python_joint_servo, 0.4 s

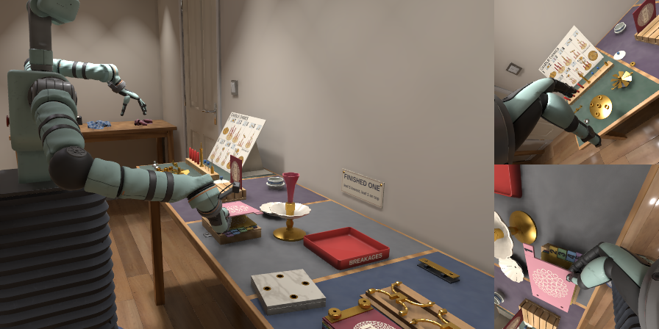R joints -3 67 -7 87 123 -58 121, 433 -441 885, 63 76 -16, -2 -20 -98, 0, tips 13 33 104, 18 42 105, 3 42 105. L joints -67 100 72 123 100 -61 51, 378 413 1104, 0 0 -100, -100 0 0, 81, tips 13 10 103, 18 -89 104, 3 -90 105. Torso joints 297. Base. Camera -22 -1409 1289, 46 86 -23, 88 -47 0
right.servo_j([-0.056, 1.165, -0.116, 1.526, 2.140, -1.006, 2.119])
right.gripper.move(0.000)
right.move_thumb(0.013, 0.033, 0.104)
right.move_index(0.018, 0.042, 0.105)
right.move_middle(0.003, 0.042, 0.105)
left.servo_j([-1.171, 1.744, 1.253, 2.147, 1.740, -1.056, 0.888])
left.gripper.move(0.081)
left.move_thumb(0.013, 0.010, 0.103)
left.move_index(0.018, -0.089, 0.104)
left.move_middle(0.003, -0.090, 0.105)
torso.move(0.297)
base.move(0.000, 0.000, 0.000)

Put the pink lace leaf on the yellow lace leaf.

right.servo_j([-0.064, 1.136, -0.131, 1.564, 2.095, -0.950, 2.128])
right.move_thumb(0.016, 0.064, 0.086)
right.move_index(0.016, 0.021, 0.093)
right.move_middle(0.004, 0.031, 0.099)
